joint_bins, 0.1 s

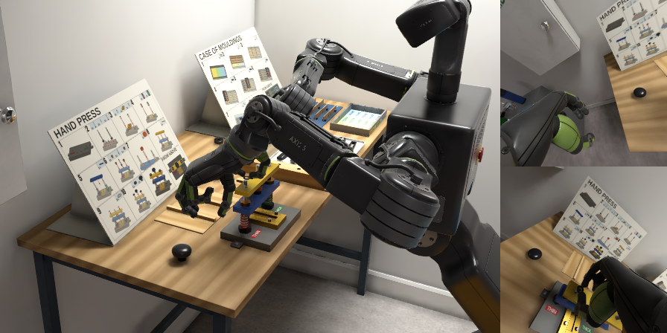R joints 103 -5 -91 99 66 -95 104, 404 133 160, 0 0 -100, 100 -2 0, 4, tips 17 31 107, 19 56 108, 6 45 63, -10 43 56, -22 42 51. L joints 45 110 -24 130 86 -73 52, 348 418 235, 1 0 -100, -94 -34 -1, 36, tips 14 -21 124, 24 -72 125, 6 -72 126, -10 -40 66, -21 -39 60. Torso joints 343. Base. Camera -162 1338 828, 38 -82 -43, -90 -43 2

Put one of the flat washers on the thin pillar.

128 128 128 129 128 128 129 0 128 128 128 128 128 128 128 128 128 128 128 128 128 128 128 128 128 128 128 128 128 128 94 128 128 128 128 128 128 128 128 128 128 128 128 128 128 128 128 128 128 128
